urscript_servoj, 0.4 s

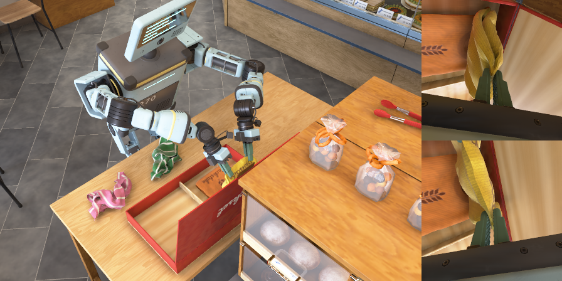R joints 138 14 -126 84 -87 43 -21, 647 -51 201, 49 17 -85, 87 0 50, 8. L joints 105 28 -78 89 66 -66 -33, 642 71 199, 49 -31 -82, 86 0 51, 7. Torso joints 434. Base. Camera 1422 -820 1433, -54 47 -69, 67 74 -2
servoj([2.4136, 0.2414, -2.2034, 1.4631, -1.5237, 0.7491, -0.3605]) # right
rq_move(238) # right
servoj([1.8390, 0.4921, -1.3659, 1.5522, 1.1536, -1.1565, -0.5771]) # left
rq_move(240) # left
set_torso([0.434])
set_base([0.000, 0.000, 0.0000])

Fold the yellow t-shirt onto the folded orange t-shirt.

servoj([2.3991, 0.2748, -2.2078, 1.5998, -1.6839, 0.7445, -0.1861]) # right
rq_move(237) # right
servoj([1.7911, 0.5439, -1.3863, 1.6868, 1.0803, -1.1499, -0.4827]) # left
rq_move(246) # left
set_torso([0.433])
